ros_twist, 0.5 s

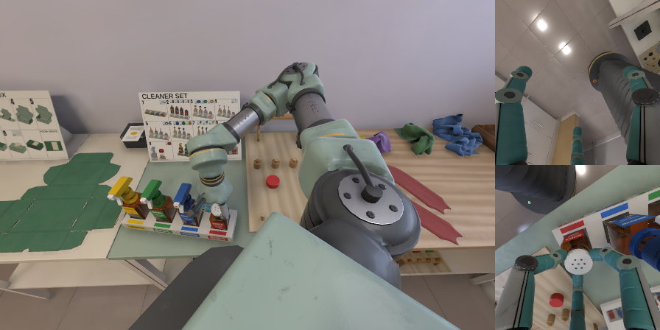R 330 -250 126, 0 0 -100, 94 -35 0, 37, tips 0 -26 146, 25 14 146, -22 13 145. L 304 430 349, 0 0 -100, 50 -87 0, 142, tips 0 82 147, 71 -41 147, -71 -41 147. Base. Head -52 47. Camera 73 -62 657, 41 -53 -74, -79 -61 0

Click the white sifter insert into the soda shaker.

right_twist: {linear: {x: 0.000, y: 0.000, z: 0.000}, angular: {x: 0.00, y: 0.00, z: 0.00}}
right_gripper: {position: 0.052}
right_thumb: {thumb_x: 0.000, thumb_y: -0.048, thumb_z: 0.013}
right_index: {index_x: 0.054, index_y: 0.034, index_z: 0.021}
right_middle: {middle_x: -0.050, middle_y: 0.025, middle_z: 0.017}
left_twist: {linear: {x: 0.000, y: 0.000, z: 0.000}, angular: {x: 0.00, y: 0.00, z: 0.00}}
left_gripper: {position: 0.142}
left_thumb: {thumb_x: 0.000, thumb_y: 0.000, thumb_z: 0.000}
left_index: {index_x: 0.000, index_y: 0.000, index_z: 0.000}
left_middle: {middle_x: 0.000, middle_y: 0.000, middle_z: 0.000}
cmd_vel: {linear: {x: 0.000, y: 0.000}, angular: {z: 0.000}}
head: {pan: 0.00, tilt: 0.00}
